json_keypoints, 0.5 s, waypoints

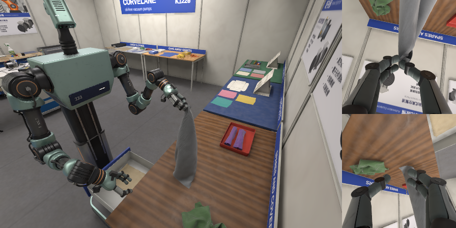R 491 -156 1043, 33 52 -79, -84 54 0, 36, tips 0 -27 146, 12 26 147, -12 26 147. L 575 221 1313, 85 -9 -52, 0 98 -18, 0, tips 0 10 147, 12 -6 147, -12 -8 148. Base. Camera 899 -388 1716, -47 69 -55, 83 55 -2
{"right": {"points": [451.9, -217.4, 1138.2, 514.9, -170.5, 1043.3, 467.8, -140.5, 1043.3], "thumb": [0.0, -27.0, 145.5], "index": [11.5, 26.3, 146.8], "middle": [-11.5, 25.8, 147.1]}, "left": {"points": [473.6, 232.0, 1375.5, 575.5, 230.8, 1311.3, 575.5, 211.1, 1314.9], "thumb": [0.0, 9.7, 146.6], "index": [11.5, -5.8, 147.2], "middle": [-11.5, -7.7, 147.6]}, "base": [0.0, 0.0, 0.000]}

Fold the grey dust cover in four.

{"right": {"points": [451.9, -217.4, 1138.2, 514.8, -170.4, 1043.3, 467.9, -140.6, 1043.3], "thumb": [0.0, -27.1, 145.5], "index": [11.5, 26.4, 146.8], "middle": [-11.5, 25.8, 147.0]}, "left": {"points": [528.0, 223.4, 1406.8, 617.3, 229.4, 1326.2, 619.7, 209.4, 1330.0], "thumb": [0.0, -19.4, 128.9], "index": [11.5, 15.9, 135.8], "middle": [-11.5, 15.4, 135.6]}, "base": [0.1, 0.0, 0.000]}
